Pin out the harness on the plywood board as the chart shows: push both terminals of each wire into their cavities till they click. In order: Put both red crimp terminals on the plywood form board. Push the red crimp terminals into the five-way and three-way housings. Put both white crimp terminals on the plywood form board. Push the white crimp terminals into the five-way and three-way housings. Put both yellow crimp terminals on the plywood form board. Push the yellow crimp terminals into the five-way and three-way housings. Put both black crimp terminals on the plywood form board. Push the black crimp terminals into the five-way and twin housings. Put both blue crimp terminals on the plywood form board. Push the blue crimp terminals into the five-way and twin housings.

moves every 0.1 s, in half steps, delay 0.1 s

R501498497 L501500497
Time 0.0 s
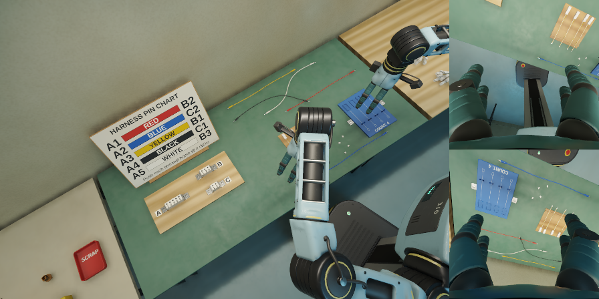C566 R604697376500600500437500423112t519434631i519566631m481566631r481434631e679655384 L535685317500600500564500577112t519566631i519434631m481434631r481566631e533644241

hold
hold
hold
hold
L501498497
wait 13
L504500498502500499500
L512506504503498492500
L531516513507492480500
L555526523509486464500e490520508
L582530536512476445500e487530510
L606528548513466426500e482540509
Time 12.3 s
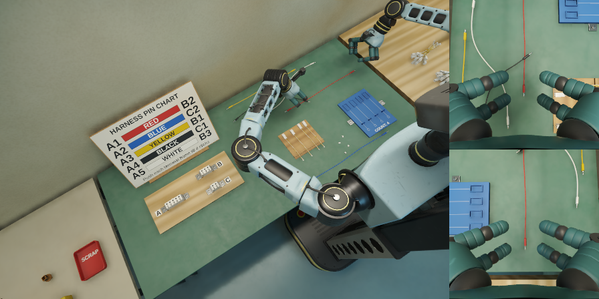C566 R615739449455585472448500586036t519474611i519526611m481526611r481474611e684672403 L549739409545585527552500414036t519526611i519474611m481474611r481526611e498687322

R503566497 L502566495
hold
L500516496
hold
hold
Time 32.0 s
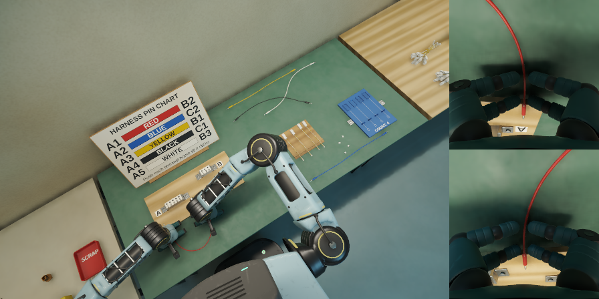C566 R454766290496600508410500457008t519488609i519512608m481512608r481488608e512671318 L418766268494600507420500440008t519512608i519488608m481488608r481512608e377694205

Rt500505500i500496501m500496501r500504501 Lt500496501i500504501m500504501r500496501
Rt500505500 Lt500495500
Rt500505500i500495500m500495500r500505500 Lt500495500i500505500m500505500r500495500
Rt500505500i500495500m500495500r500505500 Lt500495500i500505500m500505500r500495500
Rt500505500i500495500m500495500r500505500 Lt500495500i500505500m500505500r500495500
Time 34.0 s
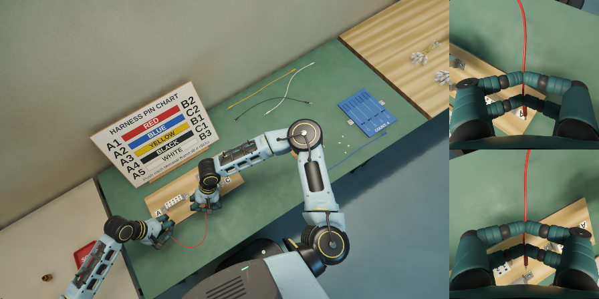C566 R455742292477590464404473492000t519496609i519506610m481505609r481495609e539671326 L422742270542591503449527418000t519504609i519494609m481494609r481505609e375687196

R506454530454526514500 L505452517492474454500
R505458533454526514500 L505456517492474454500
R505460535454526514500 L503460518490476454500
R506462536456526514500 L504464520490476454500
R507466538456526514500 L502466521493474455500
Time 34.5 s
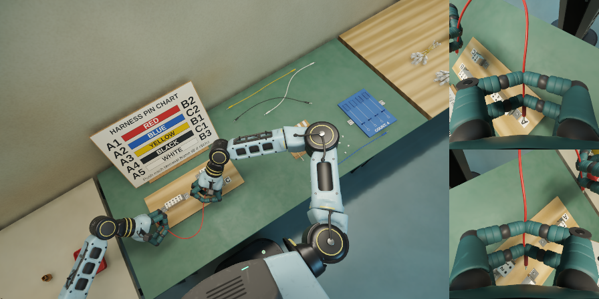C566 R455732298461574444408466518000t519496609i519506610m481505609r481495609e551678326 L424733274567574508473534410000t519504609i519494609m481495609r481505609e375687194

R507470538456526514500 L502470521493474455500
R505474539454526514500 L500472522493474455500
R504478542454526514500 L498476522492474454500
R504482542454526514500e528546489 L496480523492474454500
R504486542457526516500e524558486 L496484523492474454500e503516497
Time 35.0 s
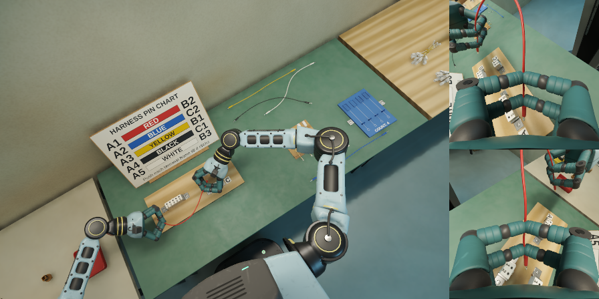C566 R456726306445551434416467544000t519496609i519506610m481505609r481495609e559685324 L424727278584552517499533405000t519504609i519494609m481495609r481505609e376690193

R504490542457526516500e523568482 L496488523492474454500
R504494542456526514500e519576477 L495492524492474454500
R504498542454526514500e514578475 L493496525490474454500
R501502540454526514500e511576474 L491502525490474454500e513542495
R501508540454526514500e508574471 L490506523491474456500t500490492i500515488m500514488r500486488e515554494
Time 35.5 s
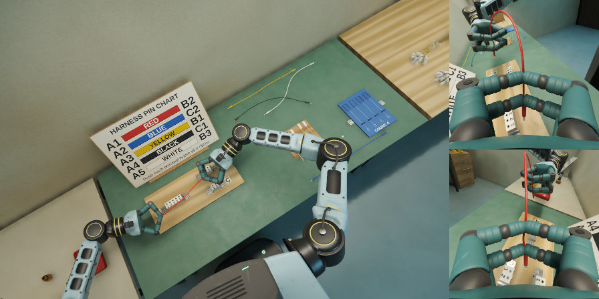C566 R456724314430526433428476566000t519496609i519506610m481505609r481495609e563697321 L423724284592526530524523406000t519504609i519494609m481495609r481505609e376694192

R501512539454526514500e504576468 L489510522493472455500i500516487m500515487r500485487e520562490
R500516537456528514500e500578463 L488514522492472454500i500516486e524566490
R498522538456528514500e496580458 L488522522492472454500e529570491
R497530536458526513500e488578455 L486528523491474456500e533574495
R495540535468520511500e476570462 L486538523493482468500e535570505
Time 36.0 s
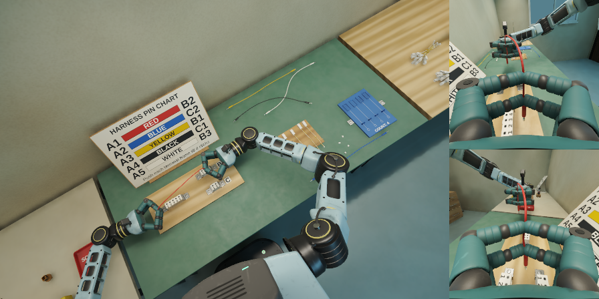C566 R455726322418500443443493582000t519496609i519506610m481505609r481495609e565711315 L420726289589500545545507411000t519504609i519494609m481495609r481505609e380705190

R492544529e466556471 L488544522e532562515
R495536519e471538482 L492536516
Rt500510492i500485487m500486488r500514488 Lt500492494i500512491m500512491r500489491
Rt500507495i500489491m500489492r500511492 Lt500494496i500508494m500508494r500492494
Rt500505496i500491493m500492494r500508494
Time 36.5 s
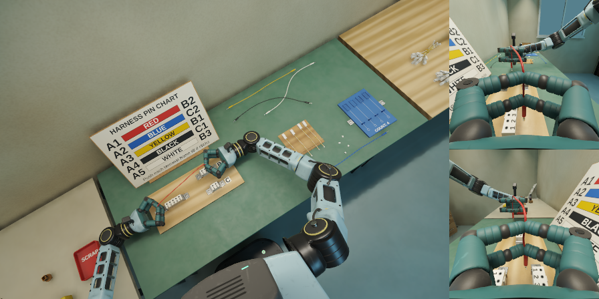C566 R454732327415491449448500586000t519496609i519506610m481505609r481495609e560721309 L418732293586492551551500414000t519504609i519494610m481494609r481505609e385715192

R501500497 Li500509494r500492494
Rt500506496 Lt500494496
hold
hold
R497500503 L500500504
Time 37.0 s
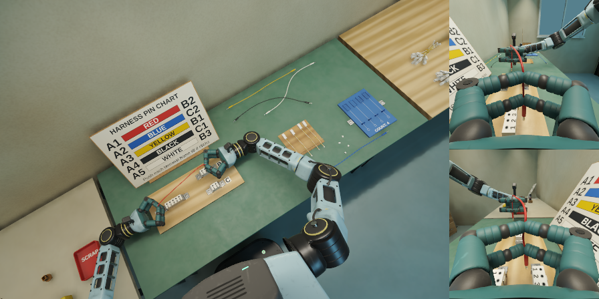C566 R454733327415491449449500586000t519495609i519506610m481506610r481495610e560721309 L418732293586492551551500414000t519504610i519494610m481494610r481505609e385715192

R492502507 L496500510e507512512
R487504516e470510501 L493504520500498500500e512518523
R482506520e461512501 L489506526e515522531
R481510523e454512499 L489510531e516522534
R480514521e454510499 L491516530e518522538
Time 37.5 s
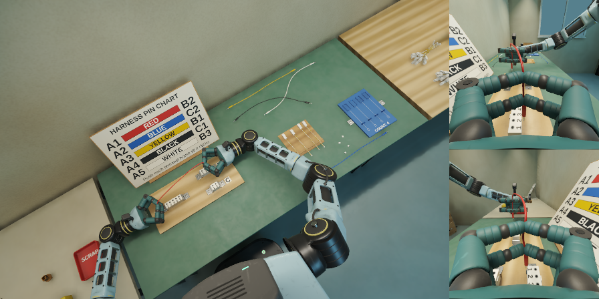C566 R451733330415491449448500586000t519495609i519506610m481506610r481495610e557722309 L417733296586492551551500414000t519504610i519494610m481494610r481505609e386717195

R485522515e458512498 L493522525e519524536
R489528509e463512494 L496528517e520524528
R493526505e469514493 L499526509e519522520
R496522502502500499500e475512493 L502522504
R497518497e479512491 L505518502
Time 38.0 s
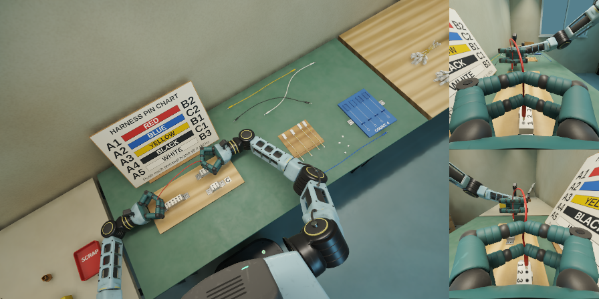C566 R449738332415491449448500586000t519495609i519506610m481506610r481495610e549724309 L415738300585492551552500414000t519504610i519494610m481494610r481505609e390722201

R496514495e484510492 L505514502e515516509
R496512495e486508493 L505512502e516518508
R497510497 L504510500e516518507
R497506497 L504506498502500499500e513514505
R497504499 L501504497e510512504
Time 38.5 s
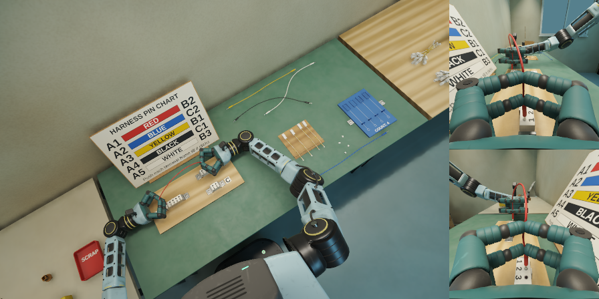C566 R448741332415491449448500586000t519495609i519506610m481506610r481495610e547726307 L416741301585492551552500414000t519504610i519494610m481494610r481505609e393725202

R498504501 L498504496e510510504
R499504503t500507495i500490492m500490492r500510492 Le510510504
R499504503t500508494i500488490m500489491r500511491 L499504498t500493495i500511492m500510493r500491493
R500504500t500509493i500487489m500487490r500513490 L499506498t500492494i500512490m500511491r500489491e512510504
Rt500510492i500486487m500486488r500514488 Lt500491493i500513489m500513490r500488490e510510503
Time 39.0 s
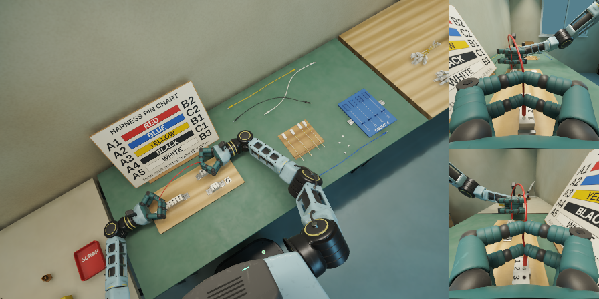C566 R447741333415491449448500586000t519496609i519506610m481506609r481495610e545726307 L416741300585491551552500414000t519504610i519494610m481494610r481505609e394727202

R501504497t500510491i500484486m500485487r500515486 Lt500491492i500515488m500514488r500487489
Rt500511491i500484485m500484486r500516486 L502502499t500490491i500516486m500515487r500485487
Lm500516486r500485486
hold
hold
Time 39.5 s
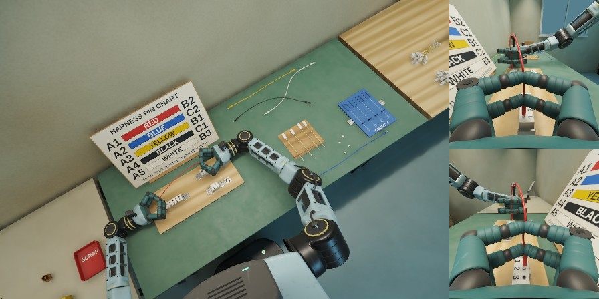C566 R447741332415492449448499586000t519496609i519506610m481505609r481495610e545727307 L415741300585491551552500414000t519504609i519494610m481495609r481505609e395728203

R502504499 L502504499i500516486
R502508499 L502506499
R502510499 L502510499
R502514499 L502512499
R502516499 L500516500
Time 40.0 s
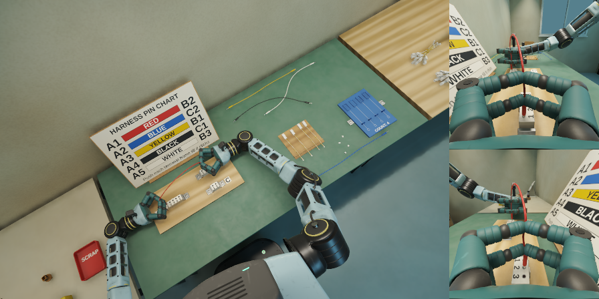C566 R447742333415491448448499586000t519496609i519506610m481505609r481495610e545727307 L416742300585491551552500414000t519504609i519494610m481495609r481505609e396728203

R502518499 L500518500
R502520499 L500518500
L500518500
R500518500
hold
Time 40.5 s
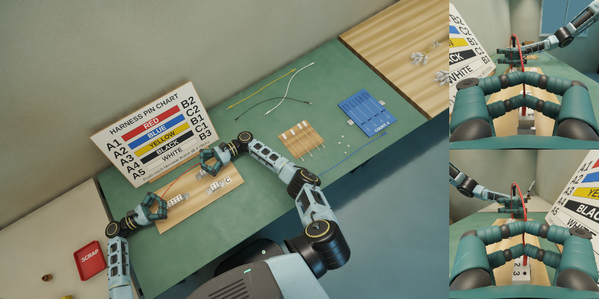C566 R447743332415491448448499586000t519496609i519506610m481505609r481495610e544727307 L416743300585491551552501414000t519504609i519494610m481495609r481505609e396728204

hold
R502510499
Lm500515486
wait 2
R502506499 L499504498
R502500499 L499500498
R502496499 L499496498
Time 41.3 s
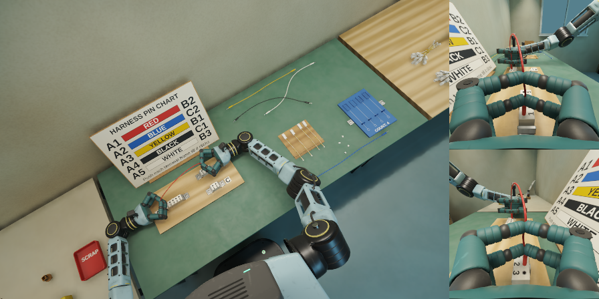C566 R447744332415492448448499586000t519496609i519506610m481505609r481495610e543727307 L416744300585491551552500414000t519504609i519494610m481495609r481505609e396728204

R502492499 L500492500
L499492498
R501494497
Rt500509492i500485487m500486488r500514487 L501494497t500492494i500513490m500511491r500488491
Rt500507495i500489492m500490492r500510492 Lt500495496i500509494m500507494r500492494
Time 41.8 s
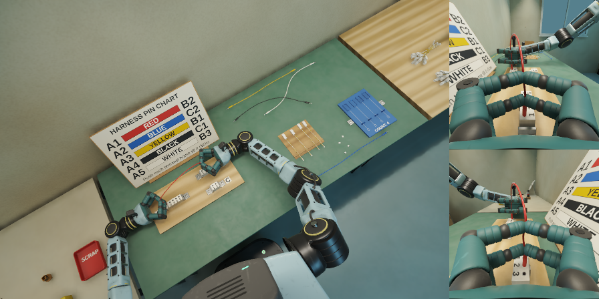C566 R447743333415492449448500586000t519496609i519506610m481505609r481495610e545727307 L415743300585491551552500414000t519504609i519494610m481495609r481505609e396728203

R501496497i500488491r500511491 Lt500494495i500510492m500509493r500491493
Rt500508493i500487489m500488490r500512489 Lt500492494i500512491m500511491r500489491
Rt500509492i500485487m500486488r500514488 Lt500491493i500513489m500512489r500488489
Rt500510492i500484486m500485487r500515487 Lt500491492i500515488m500514488r500486488
Rt500511491i500484485m500485486r500516486 Lt500490491i500516486m500515487r500485487
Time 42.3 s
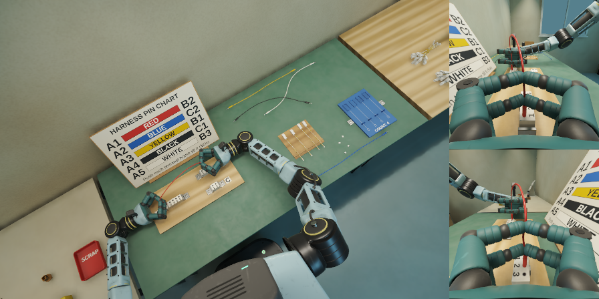C566 R447743333415491449448500586000t519496609i519506610m481505609r481495610e545727307 L416743300585491551552500414000t519504609i519494610m481495610r481505609e396728203

Lt500489491m500515486r500485486
Rt500510491r500515486 Lt500490491
R501500497t500506494i500489490m500490491r500511490 L501500497t500494494i500511490m500510490r500490490
Rt500498498i500498496m500499496r500501496 L501502497t500502498i500501496m500501496r500499496
Rt500492500i500506499m500506499r500493499 Lt500508500i500494499m500494499r500507499
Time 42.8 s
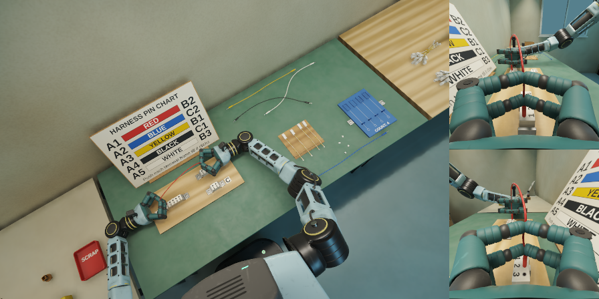C566 R447743332415491449448500586000t519495609i519506610m481506609r481495610e545727307 L416743300585490551552500414000t519505609i519494609m481495609r481505609e396728203

Rt500492501i500507500m500507500r500492500 Lt500508500i500493500m500493500r500507500
R499492503t500493501i500507500m500507501r500493500 L498492501t500507501i500493501m500493501r500507501
R498482505t500498500i500503500r500496500 L496482506t500503500i500497500m500496500r500503500
R492476516m500501500r500499500 L489474520t500500501i500499500m500499500r500501500
R485476528r500501500 L483474533t500499500
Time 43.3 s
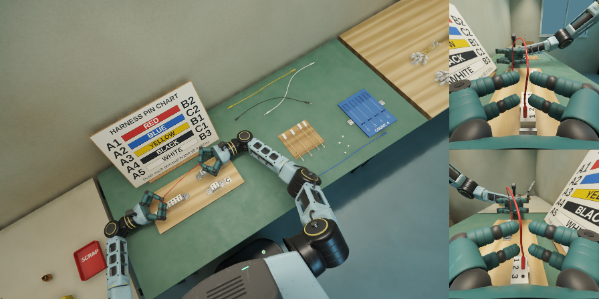C566 R447741333415491448448500586010t519487609i519513609m481514609r481486609e544727307 L415741301585491551552500414010t519514609i519487609m481487609r481513609e396728203

R478480537 L477480544
R474486543 L474486547r500499500
R476492538 L477492544
R482494529t500497500i500503500m500503500r500498500 L481494534t500503500i500497500m500497500r500503500
Rr500497500 L489496522
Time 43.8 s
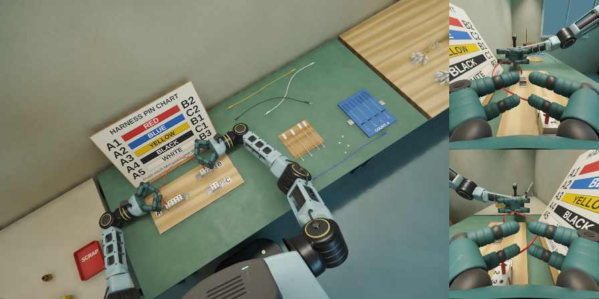C566 R442739340415491448448500586010t519487609i519513609m481513609r481487609e536722310 L410739309585491551551500414010t519513609i519487609m481487609r481513609e396726213

hold
hold
R504496500 L499496498
R519490510 L484490487
R536480520501500497500 L469480476499500503500
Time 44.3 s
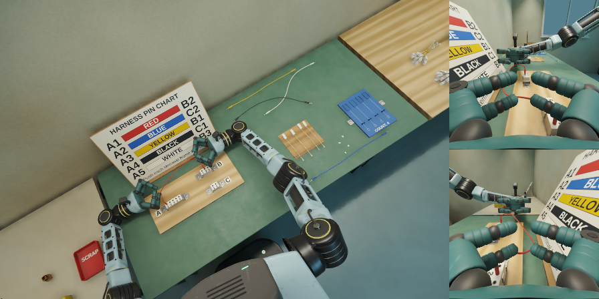C566 R442738342415491448448500586015t519484609i519516609m481516609r481484609e532720311 L409738311585491551552500414015t519516609i519484609m481484609r481516609e396724216

R544472523505500487500 L463474472492500512500
R543470521512500476500 L465470473486498525500e460466465
R539470516519498466500 L474470478479498534500
R536470514521498461500e559458528 L481470480477500540500
R533470512522498459500 L485472480475500540500
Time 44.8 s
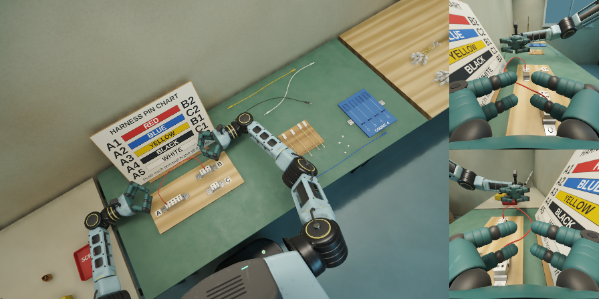C566 R449734346415506448448501585015t519484609i519516609m481516609r481484609e540718314 L403734307585506552552500415015t519516609i519484609m481484609r481516609e391720211

R533470512521500457500 L491472482475500540500
R534470510521500457500 L498472484475500540500
R534470510523498456500 L504472483476500542500
R535470507523498456500 L511472485476500542500
R535470507523498456500t500494500i500506500m500506500r500495500 L517474484474500543500t500506500i500494500m500494500r500505500
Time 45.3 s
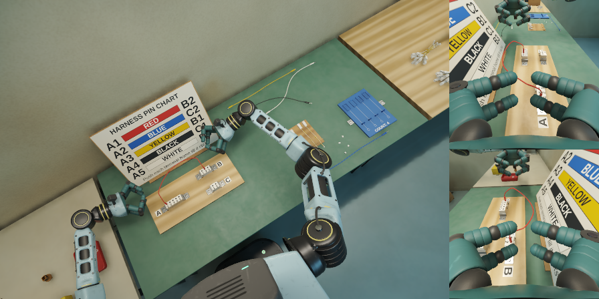C566 R455729349421537451448503585015t519484609i519516609m481516609r481484609e550709319 L401729304579537548552500415015t519516609i519484609m481484609r481516609e384712205

R537472506523498456500t500485506i500516506m500515506r500485506 L524474486474500541500t500511502i500490502m500490502r500510502
R539472506521498457500t500476516i500527520m500527520r500473520 L533476485474500541500
R541474505521498457500t500476520i500527521m500527521r500473521 L541478485475500540500t500505501i500494501m500494501r500506501
R545476505523498456500m500519514r500481514 L550480484476500542500
R548478502523498456500 L560484484476500542500e491462525
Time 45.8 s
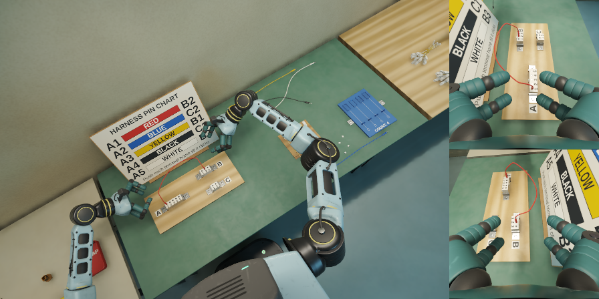C566 R462725351437565457448506585069t519458627i519543628m481543628r481457628e554699323 L407726301565565540552499415035t519526611i519475611m481475611r481525611e380703204

R550480501522500459500t500496502 L565486484475500540500
R546484501520500464500 L561490486479500534500
R537488500515498472500 L552492490483500528500
R524492501510498481500 L536496492
hold
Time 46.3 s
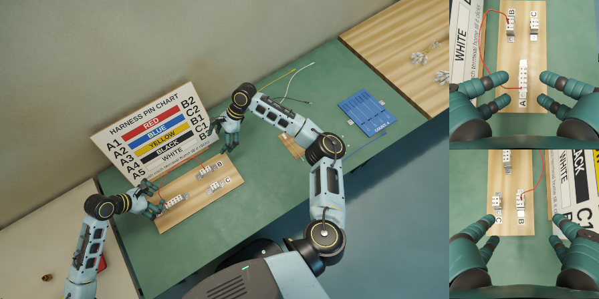C566 R471722351455583467449506586080t519452631i519548631m481548631r481452631e556692324 L417724299547583529552500415036t519526611i519474611m481474611r481526611e378697209

hold
hold
hold
R501498497
B501496500
B503489500
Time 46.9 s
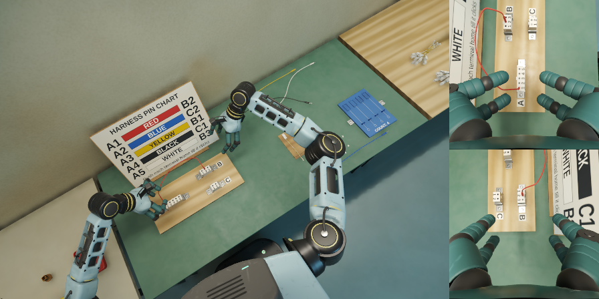C566 R472722352458585468449507586081t519452631i519548631m481548631r481452631e556691324 L419724298545585528552500415036t519526611i519474611m481474611r481526611e379697210

B506481500
B508473500
B510465500
L504498500 B512459500
B514453500
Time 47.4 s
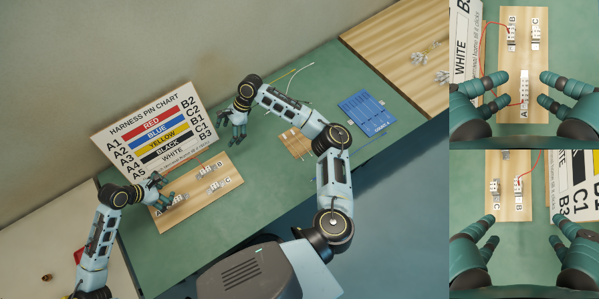C566 R480722360458585468449507586081t519452631i519548631m481548631r481452631e564691333 L426724307546585528552500415036t519526611i519474611m481474611r481526611e387697219

B516447499
B517441499
B518437500
B519434500
B520432500
